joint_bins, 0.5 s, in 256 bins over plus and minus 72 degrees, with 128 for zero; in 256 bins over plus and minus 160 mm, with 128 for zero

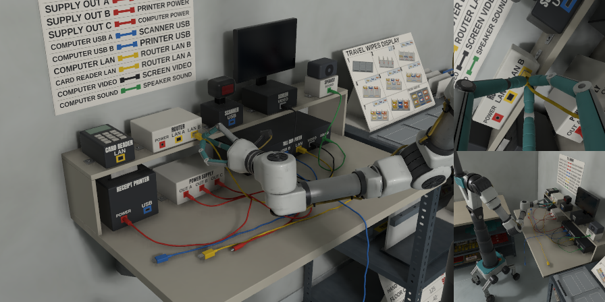R joints 12 31 -39 97 -54 -68 -91, 662 -339 1035, 85 -52 -9, -9 2 -100, 3, tips 0 -11 199, 7 1 200, -5 2 199. Torso joints 482. Base. Camera 107 860 1621, 35 -84 -42, -93 -38 -1

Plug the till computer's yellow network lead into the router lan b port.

128 128 128 128 127 128 129 0 128 128 129 128 133 128 127 129 128 128 128 128 128
